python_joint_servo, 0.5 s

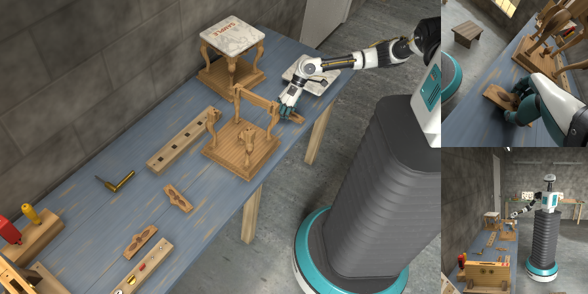R joints -10 42 90 74 -59 -61, 344 -386 19, 0 0 -100, 65 76 0, 42, tips 16 16 124, 21 73 125, 3 74 125, -13 69 122, -28 89 109. Torso joints 457. Base. Camera 676 765 1268, -2 -62 -79, -100 3 0
arm.servo_j([-0.170, 0.727, 1.575, 1.290, -1.024, -1.070])
arm.gripper.move(0.042)
arm.move_thumb(0.016, 0.016, 0.124)
arm.move_index(0.021, 0.073, 0.125)
arm.move_middle(0.003, 0.074, 0.125)
arm.move_ring(-0.013, 0.069, 0.122)
arm.move_little(-0.028, 0.089, 0.109)
torso.move(0.457)
base.move(0.000, 0.000, 0.000)

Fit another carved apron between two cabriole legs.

arm.servo_j([-0.215, 0.857, 1.773, 1.219, -1.088, -0.970])
arm.gripper.move(0.028)
arm.move_thumb(0.018, 0.049, 0.115)
arm.move_index(0.021, 0.053, 0.120)
arm.move_middle(0.004, 0.063, 0.122)
arm.move_ring(-0.012, 0.064, 0.120)
arm.move_little(-0.028, 0.089, 0.110)
